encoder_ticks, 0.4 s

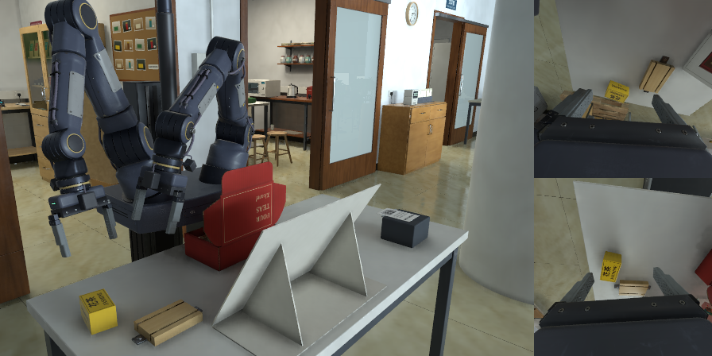R joints 41 2 -17 135 12 21 -82, 237 -410 152, 25 5 -97, -18 98 0, 108. L joints -57 61 2 79 -3 41 -20, 321 -296 193, 0 -32 -95, 99 15 -5, 108. Torso joints 580. Base. Camera 1118 -765 538, -66 71 -26, 73 68 1
2516,2073,1851,3583,2186,2288,1121,108,1396,2744,2069,2944,2009,2517,1820,108,580,0,0,2048

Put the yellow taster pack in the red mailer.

2517,2074,1851,3583,2187,2287,1118,108,1390,2962,2137,2657,1981,2570,1694,108,580,0,0,2048
